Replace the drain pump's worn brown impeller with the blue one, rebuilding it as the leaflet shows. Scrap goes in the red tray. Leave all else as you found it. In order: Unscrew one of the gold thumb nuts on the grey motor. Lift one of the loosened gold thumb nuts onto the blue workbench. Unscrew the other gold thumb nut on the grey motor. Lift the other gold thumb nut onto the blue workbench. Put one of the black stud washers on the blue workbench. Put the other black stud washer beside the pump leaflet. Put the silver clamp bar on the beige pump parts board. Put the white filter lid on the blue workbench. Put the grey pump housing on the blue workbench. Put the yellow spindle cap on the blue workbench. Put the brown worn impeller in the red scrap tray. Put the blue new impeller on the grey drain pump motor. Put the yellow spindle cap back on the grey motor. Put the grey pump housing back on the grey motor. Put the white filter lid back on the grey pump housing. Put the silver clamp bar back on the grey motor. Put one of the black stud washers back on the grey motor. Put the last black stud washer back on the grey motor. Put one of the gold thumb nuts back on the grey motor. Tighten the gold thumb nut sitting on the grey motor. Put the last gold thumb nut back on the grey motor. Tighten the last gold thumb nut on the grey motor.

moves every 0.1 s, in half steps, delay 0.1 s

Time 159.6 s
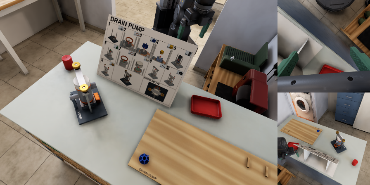C553 R569605415500600500594500533110e582513500

hold
R500494500
R500482500e500482500
R502466501e500464500
R502454501e499456502
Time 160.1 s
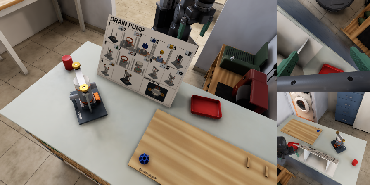C553 R569601414500600500594500533110e582511500

R501446503e499458504
R499450502e501458503
R500458500e500458500
R501462498e499460497
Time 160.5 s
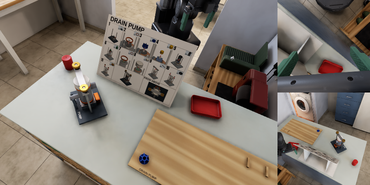C553 R569591415500600500594500533110e582502501

R502462501e500460500
R502468501e499460497
R500482500e501470496
hold
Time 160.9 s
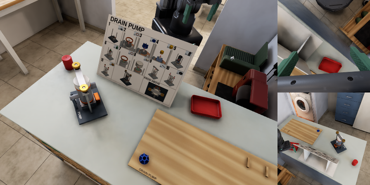C553 R569583414500600500594500533110e582492500

hold
hold
R502498501
hold
R507500486500502500500
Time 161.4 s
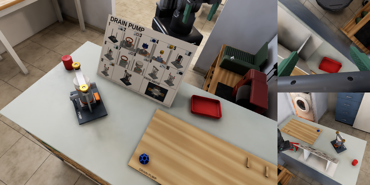C553 R569583415500600500594500533110e582492500

R515500464500506500500
R526500438500510500500
R536500416500512500460
R541502402500514500460
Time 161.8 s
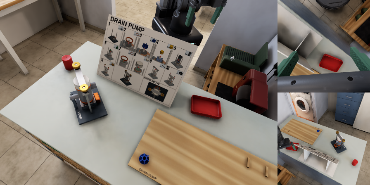C553 R572583407500600500596500529110e583492493

R542504400500516500460
R542504400498516499500
R542504400498516499460
R541506402498516499460
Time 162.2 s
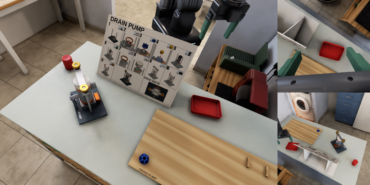C553 R582584382500600501599500516073e587497467

R542508400498516499472
R543508403499516502500
R543510403499514502500
R543514403498514499500
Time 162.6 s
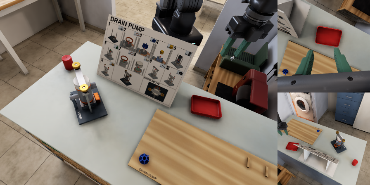C553 R590586363499600501600501505042e591504452

R540518404498516499500
R537526407498516499500
R536534413498514499500
R528536434498512499500
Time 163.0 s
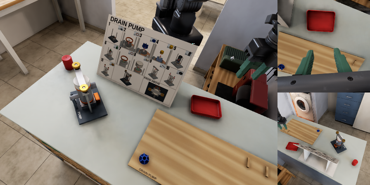C553 R600591338500600501600500492042e598522428

R518534464497508501500
R506522487497504501500
R501508498498502499500
hold
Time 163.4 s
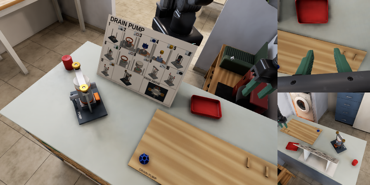C553 R603598331500600500599501487042e600527423

hold
R501498503
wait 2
R501496506
hold
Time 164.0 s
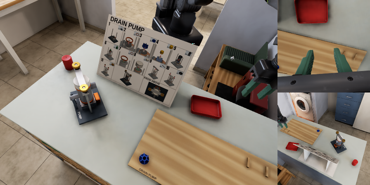C553 R603598331500600500599500487042e600527423

hold
hold
B500500499
B502500493
B505501482
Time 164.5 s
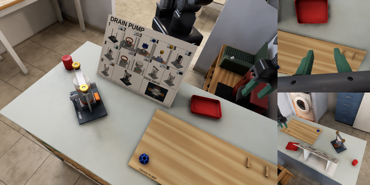C553 R603598331500600500599500487042e600527423

B508501471
B511501461
B513502452
B516502443
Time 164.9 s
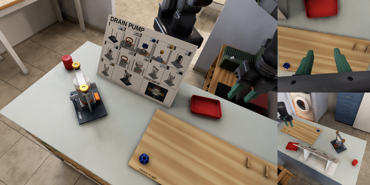C553 R583598325500600500597500475042e590527417

B518502436
B519502430
B520502425
B521502423
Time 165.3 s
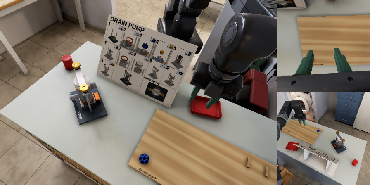C553 R546598320500600500589500455042e573527409

B521502422
B521502423
B521502425
B520502428
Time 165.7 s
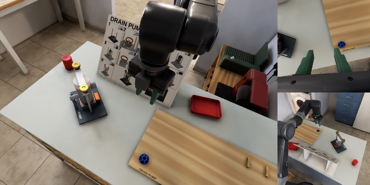C553 R510598323500600500578500438042e557527405

B518502433
B516502441
B514501449
B511501458
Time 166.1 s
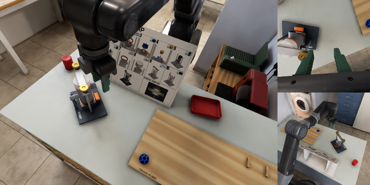C553 R474598334500600500563500422042e534526404

B509501468
B506501479
B503501490
hold
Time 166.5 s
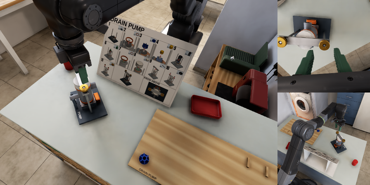C553 R462598340500600500558500418042e528526405

hold
hold
hold
R501516498
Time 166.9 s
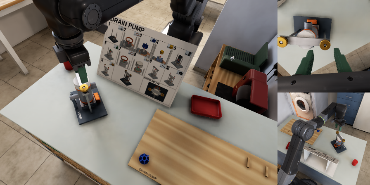C553 R463598340500600500558500418042e528527405

R501536498
R502548497
R501552496
R502544497
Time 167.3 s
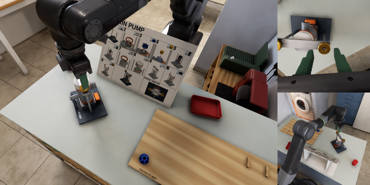C553 R463606339500600500558500418042e527528404

R502530501
R502514501
R501506503
R502502501
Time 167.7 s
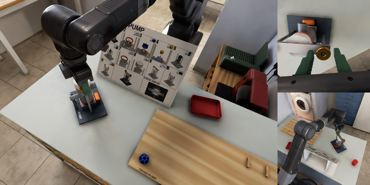C553 R463612338500600500558500418042e526530402

hold
R502498501500500500480
hold
hold
hold
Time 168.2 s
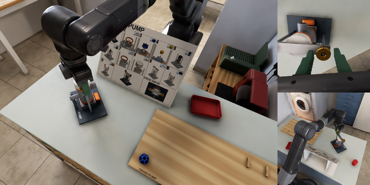C553 R462612338500600500558500418040e526530402

hold
hold
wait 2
R503498502500454500490
R503498502500410500500
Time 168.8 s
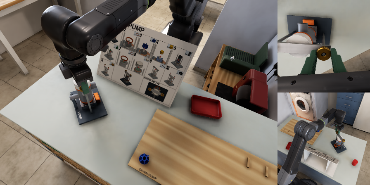C553 R462612338500600500558500418029e526530402

R503498502500394500500
R503498502500392500500
R503498502500392500500
R502498501500392500500
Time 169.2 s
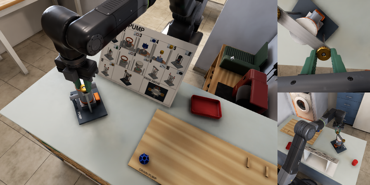C553 R463612338500600500598500479028e526530402

R502498501500392500500
R502498501500394500500
R502498501500394500500
R502498501500392500500
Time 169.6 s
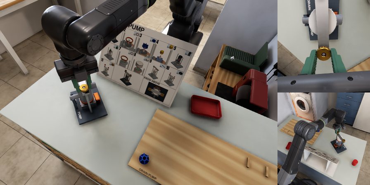C553 R463612338500600500576500565028e526530402

R502498501500392500500
R502498501500392500500
R502498501500392500500
R502498501500392500500
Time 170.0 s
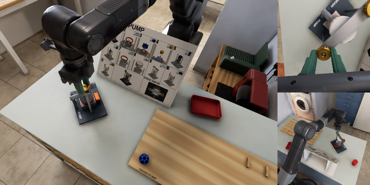C553 R463612338500600500515500599028e526530402

R502498501500392500500
R502498501500400500514
R502498501500438500509
hold
